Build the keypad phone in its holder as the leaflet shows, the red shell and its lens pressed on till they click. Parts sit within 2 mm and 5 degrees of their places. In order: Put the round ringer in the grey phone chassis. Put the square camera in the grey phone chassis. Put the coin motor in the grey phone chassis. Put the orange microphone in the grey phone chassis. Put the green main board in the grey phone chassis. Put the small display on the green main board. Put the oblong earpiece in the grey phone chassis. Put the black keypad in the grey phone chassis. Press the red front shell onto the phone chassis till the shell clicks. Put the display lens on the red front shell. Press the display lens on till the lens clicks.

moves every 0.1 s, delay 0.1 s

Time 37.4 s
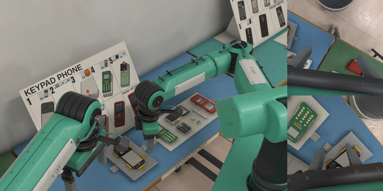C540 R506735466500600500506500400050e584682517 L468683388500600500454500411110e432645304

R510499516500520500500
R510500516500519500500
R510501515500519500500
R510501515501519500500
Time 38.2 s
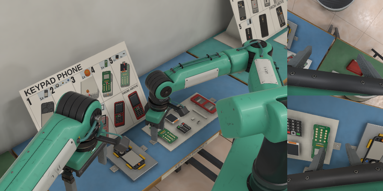C540 R514737479500600499451499413050e600682516 L468683388500600500454500411110e432645304

R510506515500519500500
R509507513500516500500
R507506510501513500500
R504505506501508500500
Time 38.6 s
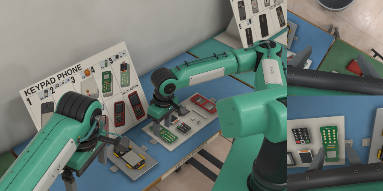C540 R517740485499600499431499427050e606682515 L468683388500600500454500411110e432645304

R502504502500505500500
R501502500
hold
R501499499
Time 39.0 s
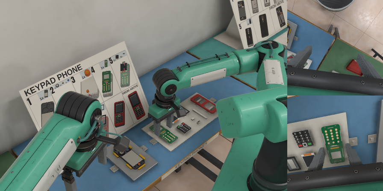C540 R518741487499600499427499432050e607682515 L468683388500600500454500411110e432645304

hold
R500500499
R500504499
R501508499
R501508499
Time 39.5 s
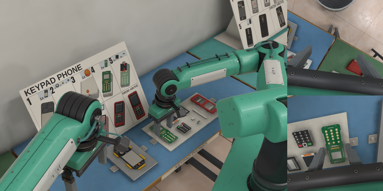C540 R518743487499600499427499432050e607682515 L468683388500600500454500411110e432645304

R501505499
hold
hold
R500499499
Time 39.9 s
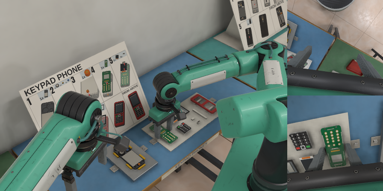C540 R518745487499600500427499432050e607683515 L468683388500600500454500411110e432645304

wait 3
R501499499500500500497
hold
hold
R500499499501500500497
hold
